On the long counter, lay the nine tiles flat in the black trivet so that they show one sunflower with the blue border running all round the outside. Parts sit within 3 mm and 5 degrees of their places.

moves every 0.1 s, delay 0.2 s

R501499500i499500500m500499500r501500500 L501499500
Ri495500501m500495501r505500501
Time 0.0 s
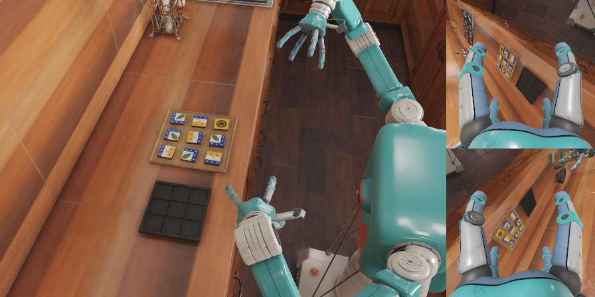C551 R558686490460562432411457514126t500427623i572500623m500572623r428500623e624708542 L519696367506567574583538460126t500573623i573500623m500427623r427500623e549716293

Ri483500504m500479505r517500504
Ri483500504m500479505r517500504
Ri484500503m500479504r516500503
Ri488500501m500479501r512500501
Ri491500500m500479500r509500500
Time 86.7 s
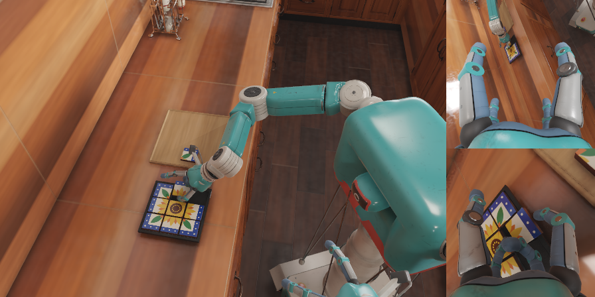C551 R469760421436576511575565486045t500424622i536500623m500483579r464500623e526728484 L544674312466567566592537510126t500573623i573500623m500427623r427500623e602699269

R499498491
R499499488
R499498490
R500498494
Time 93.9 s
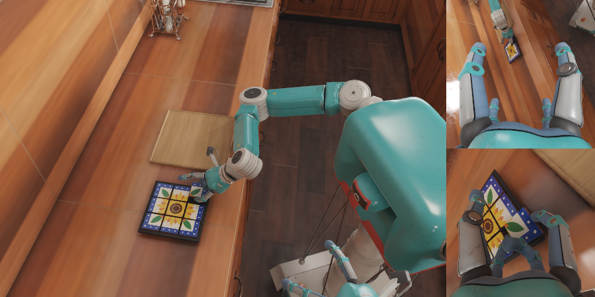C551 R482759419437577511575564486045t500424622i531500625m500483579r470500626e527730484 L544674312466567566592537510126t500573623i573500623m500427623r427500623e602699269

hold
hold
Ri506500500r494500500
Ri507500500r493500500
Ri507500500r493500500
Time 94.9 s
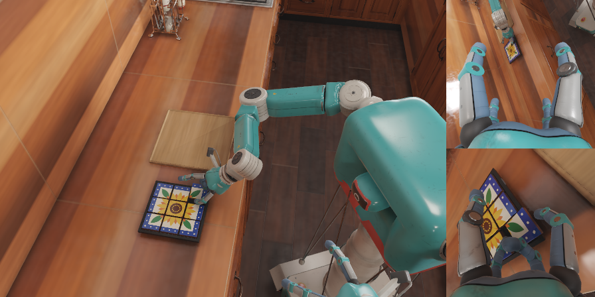C551 R482760418437577511575564486045t500424622i536500624m500483579r464500624e527730484 L544674312466567566592537510126t500573623i573500623m500427623r427500623e602699269

Ri500500499r500500499
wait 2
R500497500497500500500
R499496499494500501500
R499497496495500501500
R499498491
R498498489
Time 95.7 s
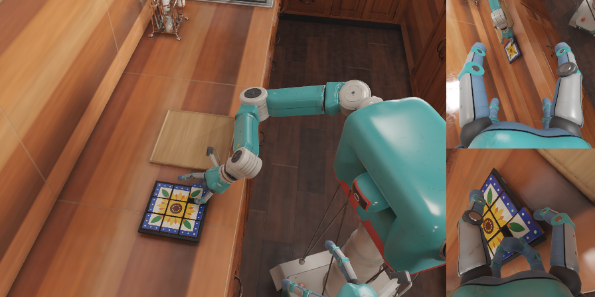C551 R482760418436577507575564483045t500424622i536500623m500483579r463500624e527731485 L544674312466567566592537510126t500573623i573500623m500427623r427500623e602699269

R499498490
R500499494
hold
hold
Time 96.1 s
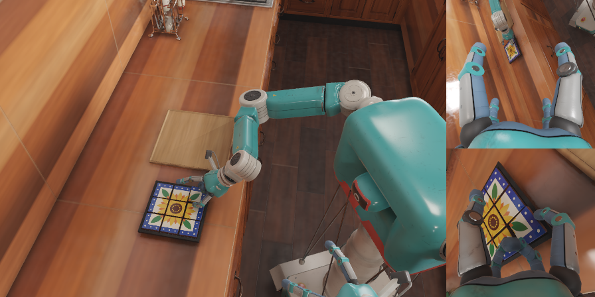C551 R481760414436577506575564482045t500424622i537500623m500483579r463500624e527731482 L544674312466567566592537510126t500573623i573500623m500427623r427500623e602699269

R501498500
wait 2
R501494500
R501489501
R505479502
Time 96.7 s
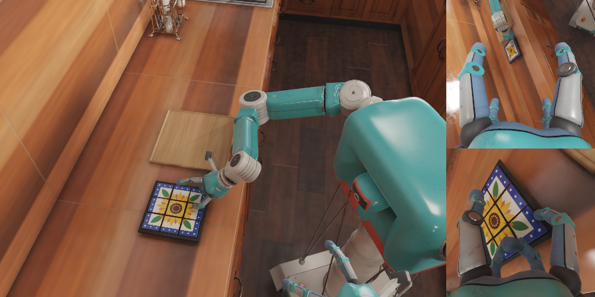C551 R481759413436577506575564482045t500424622i537500623m500483579r463500624e527731481 L544674312466567566592537510126t500573623i573500623m500427623r427500623e602699269

R511470503501500501500
R522464505502500502500e495471504
R532461507502500502500e495456508
R539462510503501502500e497453508
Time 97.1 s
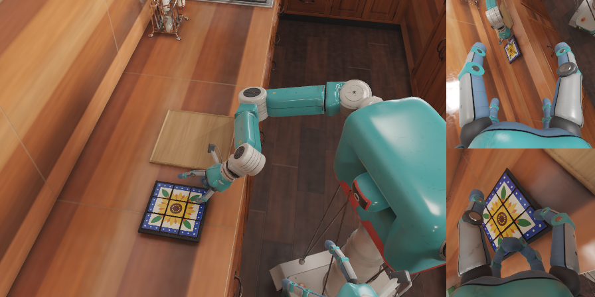C551 R484750414435576507574565483045t500424622i537500623m500483579r463500624e526727481 L544674312466567566592537510126t500573623i573500623m500427623r427500623e602699269

R542465511503501502500e500453505
R539470510503500502500e503456502
R535474508503500501500e504460500
R526482506502501500500e505467498
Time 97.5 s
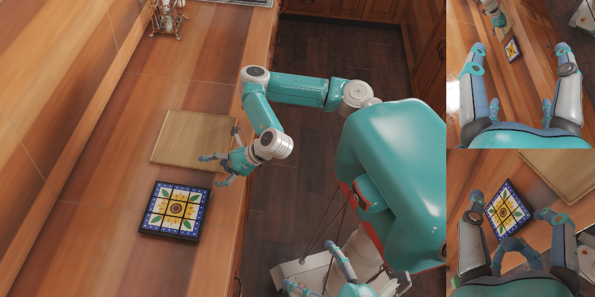C551 R501734418432573510572568485045t500424622i537500623m500483579r463500624e525707484 L544674312466567566592537510126t500573623i573500623m500427623r427500623e602699269

R516489504502501500500e504476500
R507494502e502489500
R503497501e501495500
R502498500500500500500e500499500
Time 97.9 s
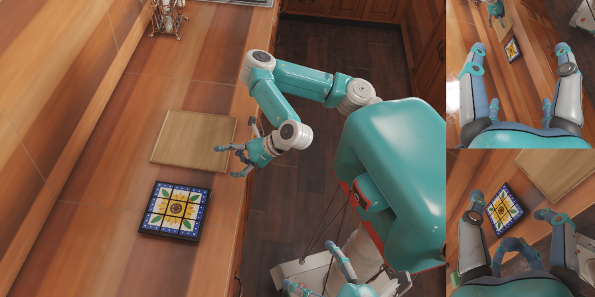C551 R510728421432572512571569487045t500424622i537500623m500483579r463500624e527693484 L544674312466567566592537510126t500573623i573500623m500427623r427500623e602699269

R501498500
hold
hold
hold
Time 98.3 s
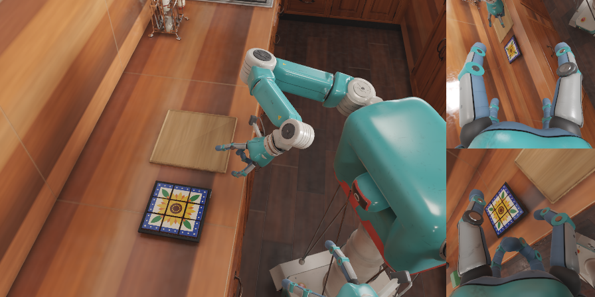C551 R511727421432572512571569487045t500424622i537500623m500483579r463500624e527691484 L544674312466567566592537510126t500573623i573500623m500427623r427500623e602699269

hold
hold
hold
R501499500
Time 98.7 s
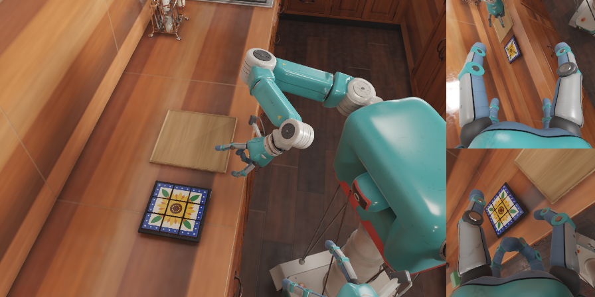C551 R510727421432572512571569487045t500424622i537500623m500483579r463500624e527692484 L544674312466567566592537510126t500573623i573500623m500427623r427500623e602699269

hold
hold
hold
hold
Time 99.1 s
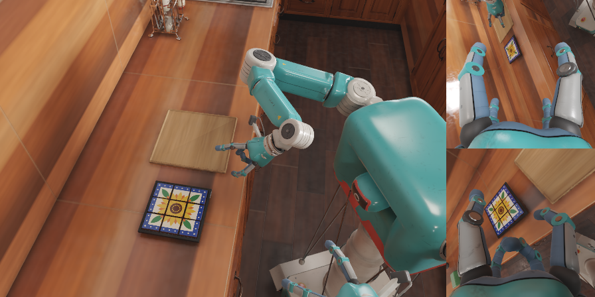C551 R510727421432572512571569487045t500424622i537500623m500483579r463500624e527692484 L544674312466567566592537510126t500573623i573500623m500427623r427500623e602699269

done
